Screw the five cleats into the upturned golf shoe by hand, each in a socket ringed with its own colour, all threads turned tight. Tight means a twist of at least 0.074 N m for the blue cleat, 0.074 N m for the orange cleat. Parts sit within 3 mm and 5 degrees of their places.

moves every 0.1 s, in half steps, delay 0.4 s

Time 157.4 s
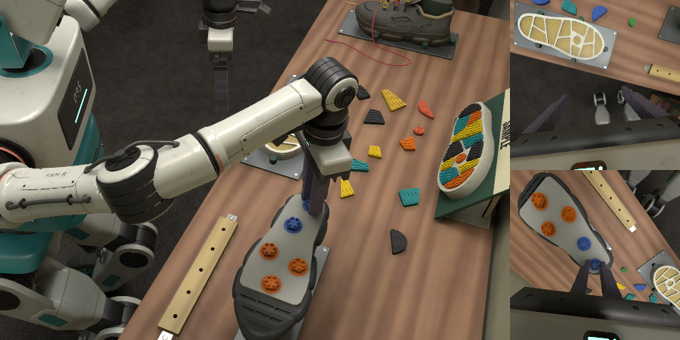C547 R525675391500600500481500598024e460624358 L482677473500600500501500400128e448622539

R503502501502604499500
R503502501502602499500
R503502501500590500500
R503502501500574500500
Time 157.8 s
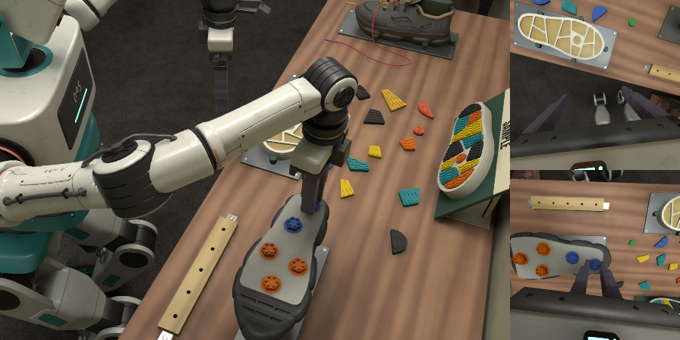C547 R525675391500600499548500587024e459622358 L482677473500600500501500400128e448622539

R503500501499562498500
R503500501501552497500
R503500501502542499500
R502500499500532500500
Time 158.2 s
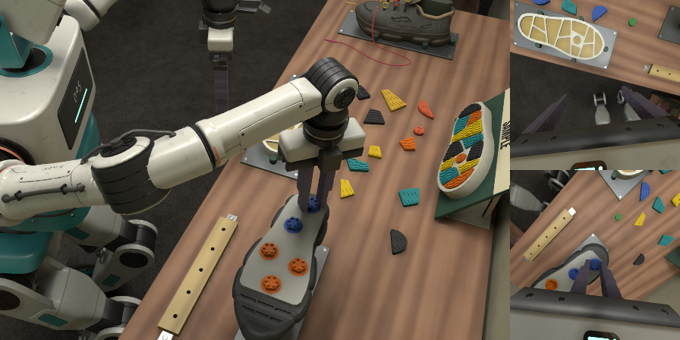C547 R525675391500600500598500522024e459621359 L482677473500600500501500400128e448622539

R502500499500518500500
hold
hold
R502500499499526498500
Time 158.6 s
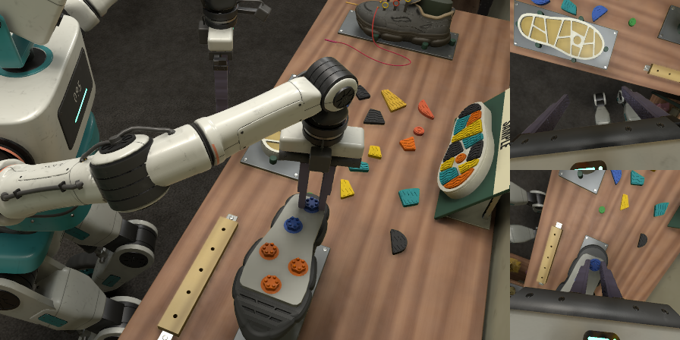C547 R525675391500600500599500483024e458620359 L482677473500600500501500400128e448622539

R502500499499552498500e495488503
R500500500500558500500
R500500500502552499500
R500500500502540499500
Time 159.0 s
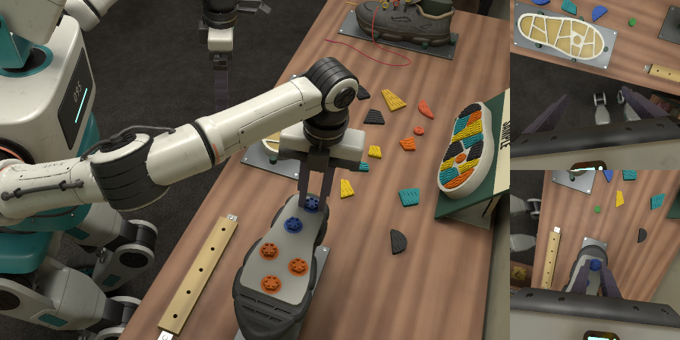C547 R525675391500600500597500476023e458620359 L482677473500600500501500400128e448622539

R499500498500530500500
R500500500500518500500
hold
hold
